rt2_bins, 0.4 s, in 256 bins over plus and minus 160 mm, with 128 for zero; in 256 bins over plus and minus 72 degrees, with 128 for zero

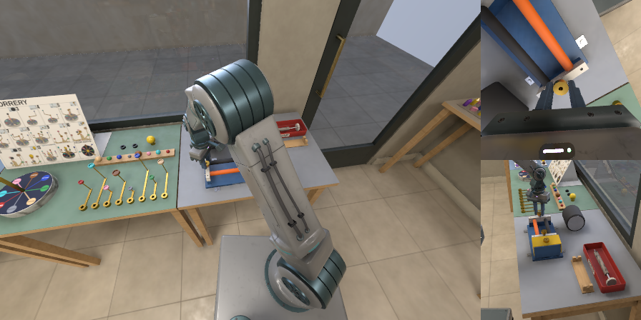R 455 309 90, -1 0 -100, -94 35 1, 27. Base. Camera -1 153 695, 62 1 -79, 2 -100 0

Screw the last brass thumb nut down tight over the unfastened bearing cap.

0 128 128 128 128 128 123 255 128 128 128
